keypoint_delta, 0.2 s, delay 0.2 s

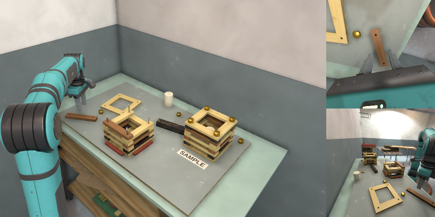R -379 689 1017, 0 100 -1, -18 -1 -98, 41. Base. Camera 789, 1 57 82, 100 -2 0

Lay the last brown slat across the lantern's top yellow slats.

R494520505498500502500500502 B500500500
